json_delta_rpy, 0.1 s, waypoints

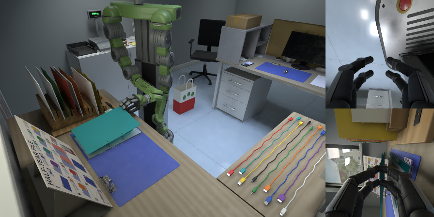R 487 181 934, 94 -35 2, -1 -8 -100, 0, tips 18 -5 146, 18 5 145, -18 5 145, -18 -5 145. L 42 226 404, -33 11 -94, -26 -97 -2, 29, tips 18 23 146, 18 -22 147, -18 -22 147, -18 22 147. Base. Camera 1228 860 1576, -73 -41 -55, -49 87 1

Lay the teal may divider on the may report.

{"right": {"position": {"x": 0.0, "y": -1.0, "z": -2.0}, "rotation": {"roll": 2.3, "pitch": 1.0, "yaw": 0.0}, "thumb": {"thumb_x": 0.0, "thumb_y": 26.4, "thumb_z": -17.7}, "index": {"index_x": 0.0, "index_y": -36.4, "index_z": -27.3}, "middle": {"middle_x": 0.0, "middle_y": -33.1, "middle_z": -23.0}, "ring": {"ring_x": 0.0, "ring_y": 34.4, "ring_z": -24.2}}, "left": {"position": {"x": -0.5, "y": -0.4, "z": -0.1}, "rotation": {"roll": 0.3, "pitch": 0.2, "yaw": -0.5}, "thumb": {"thumb_x": 0.0, "thumb_y": -0.3, "thumb_z": 0.5}, "index": {"index_x": 0.0, "index_y": -0.9, "index_z": 0.4}, "middle": {"middle_x": 0.0, "middle_y": -0.9, "middle_z": 0.5}, "ring": {"ring_x": 0.0, "ring_y": 0.9, "ring_z": 0.5}}, "base": {"forward": 0.2, "left": -0.7, "turn_left": 0.0}}
